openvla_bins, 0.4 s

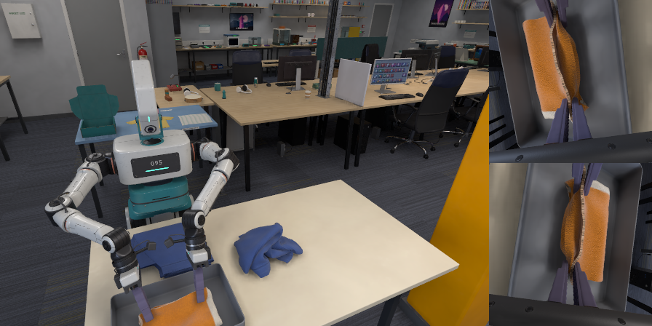R -297 471 888, 32 94 14, 36 1 -93, 10. L -147 442 946, 7 100 4, -36 -1 93, 8. Base. Camera 1635, 1 -89 -46

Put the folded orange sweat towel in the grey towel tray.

126 129 134 134 127 132 13 126 129 133 137 127 131 1 128 128 128
